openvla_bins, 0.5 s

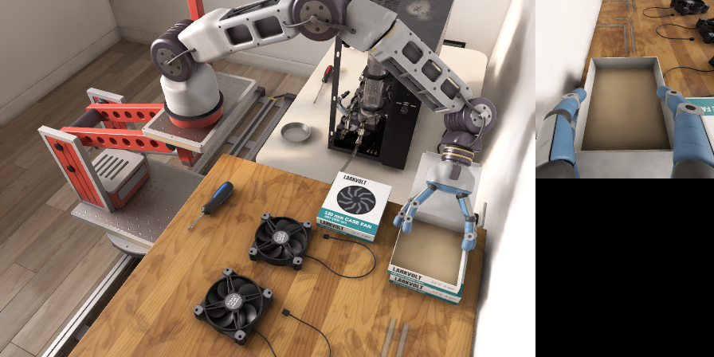R 349 113 868, -29 96 0, -91 -27 32, 99, tips 18 -62 150, 18 54 152, -18 75 146, -18 -74 145. Base. Camera 794, -5 -69 -72

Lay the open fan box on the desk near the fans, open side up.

114 135 118 128 128 128 254 128 121 125 128 143 124 128 134 126 128 122 126 128 128 128
